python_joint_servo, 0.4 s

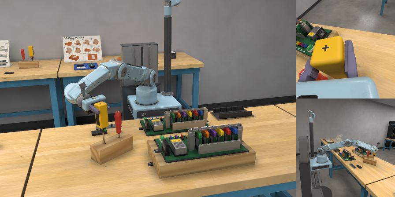R joints 35 64 -14 41 72 86 55, 765 -357 237, 86 49 -17, 49 -87 -3, 41. Torso joints 517. Base. Camera 1910 -394 686, -92 20 -33, 22 98 -2
arm.servo_j([0.618, 1.118, -0.247, 0.720, 1.255, 1.509, 0.952])
arm.gripper.move(0.041)
torso.move(0.517)
base.move(0.000, 0.000, 0.000)

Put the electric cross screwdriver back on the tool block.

arm.servo_j([0.622, 1.143, -0.226, 0.759, 1.264, 1.498, 0.881])
arm.gripper.move(0.032)
